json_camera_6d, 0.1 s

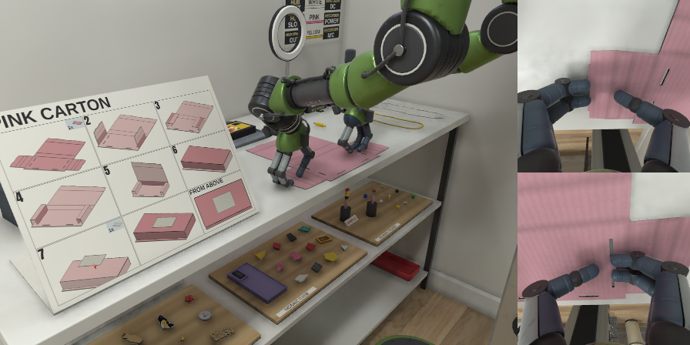R 267 -53 1192, -3 92 39, 70 -26 67, 13, tips 0 -14 125, 12 16 127, -12 16 126. L 85 19 1019, 6 88 46, 70 -37 62, 29, tips 0 22 129, 12 -25 131, -12 -24 131. Base. Camera 429, 0 -92 -40
{"right": {"position": [0.267, -0.053, 1.192], "rotation": [-0.716, -0.288, 0.636, 0.698, -0.259, 0.668], "gripper": 0.013, "thumb": [0.000, -0.014, 0.125], "index": [0.012, 0.016, 0.127], "middle": [-0.012, 0.016, 0.126]}, "left": {"position": [0.085, 0.019, 1.019], "rotation": [-0.715, -0.286, 0.637, 0.696, -0.368, 0.616], "gripper": 0.029, "thumb": [0.000, 0.022, 0.129], "index": [0.012, -0.025, 0.131], "middle": [-0.012, -0.024, 0.131]}, "base": [0.000, 0.000, 0.000]}

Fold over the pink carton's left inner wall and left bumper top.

{"right": {"position": [0.268, -0.043, 1.194], "rotation": [-0.717, -0.279, 0.639, 0.697, -0.253, 0.671], "gripper": 0.022, "thumb": [0.000, -0.019, 0.129], "index": [0.012, 0.019, 0.131], "middle": [-0.012, 0.019, 0.130]}, "left": {"position": [0.087, 0.022, 1.022], "rotation": [-0.714, -0.282, 0.640, 0.697, -0.369, 0.615], "gripper": 0.030, "thumb": [0.000, 0.027, 0.132], "index": [0.012, -0.019, 0.131], "middle": [-0.012, -0.020, 0.131]}, "base": [0.000, 0.000, -0.001]}
